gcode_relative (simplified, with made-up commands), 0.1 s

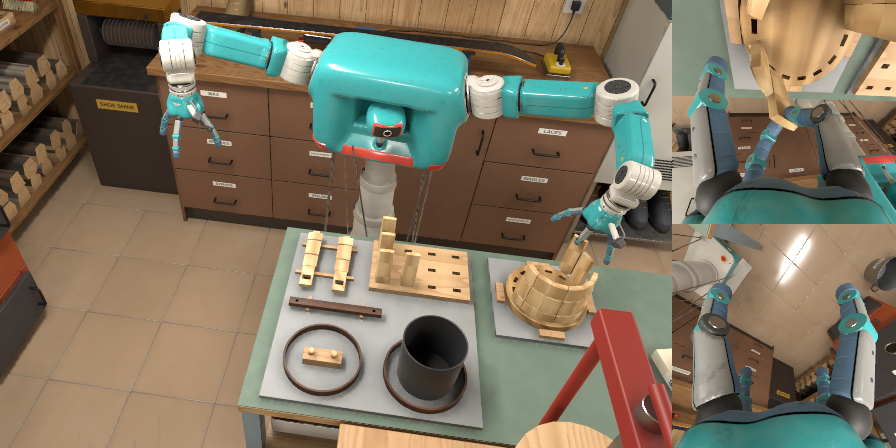R 441 -422 291, -1 -1 -100, -1 -100 1, 126, tips 0 -73 123, 72 0 123, 0 72 123, -72 0 123. L 387 546 176, -11 -19 -98, 86 -50 0, 5, tips 0 9 121, 76 0 122, 0 -9 121, -76 0 121. Base. Camera 1431 164 1060, -71 -15 -69, -25 97 5

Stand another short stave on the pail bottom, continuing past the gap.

T2 G91 G1 X0.5 Y-0.2 Z-2.2 A0.0 B0.0 C0.0 S0.0
